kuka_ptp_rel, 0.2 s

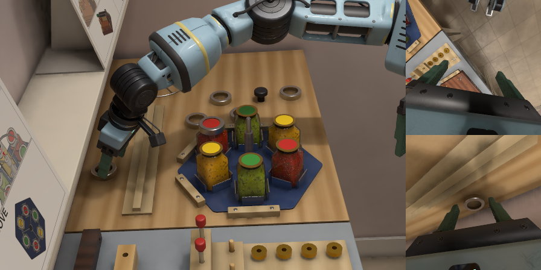R joints -46 128 47 50 98 -61 61, 615 -645 38, 18 -33 -93, 89 47 1, 68. L joints 143 7 -85 88 -66 98 -96, 431 -32 252, 0 0 -100, 0 100 0, 110. Torso joints 390. Base. Camera 1119 285 805, -52 -64 -57, -74 66 -6

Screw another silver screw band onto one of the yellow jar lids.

R: PTP_REL {A1 -3.47, A2 1.51, A3 1.21, A4 -5.26, A5 2.20, A6 1.04, A7 -3.30}
L: PTP_REL {A1 0.03, A2 0.04, A3 0.02, A4 0.10, A5 0.02, A6 -0.01, A7 0.07}
